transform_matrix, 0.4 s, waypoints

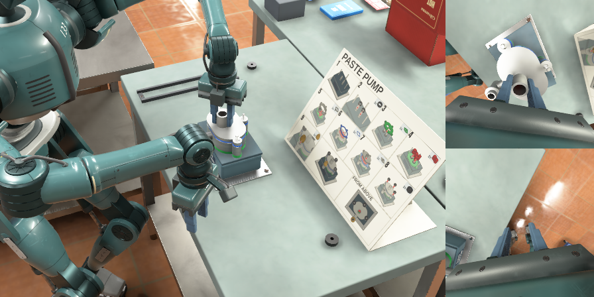R 537 -141 143, 0 0 -100, -7 -100 0, 37. L 456 192 133, 0 1 -100, 100 4 0, 29. Base. Camera 879 -829 1044, -28 68 -68, 92 38 0
right matrix: 0.998 -0.069 0.003 0.537 -0.069 -0.998 -0.003 -0.141 0.003 0.003 -1.000 0.143; gripper: 0.037
left matrix: -0.040 0.999 0.003 0.456 0.999 0.040 0.008 0.192 0.008 0.003 -1.000 0.133; gripper: 0.029
base: 0.000 0.000 0.000

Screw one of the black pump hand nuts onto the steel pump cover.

right matrix: 0.998 -0.069 0.004 0.537 -0.069 -0.998 -0.003 -0.141 0.004 0.003 -1.000 0.143
left matrix: -0.039 0.999 0.005 0.456 0.999 0.039 0.003 0.191 0.003 0.005 -1.000 0.132; gripper: 0.042
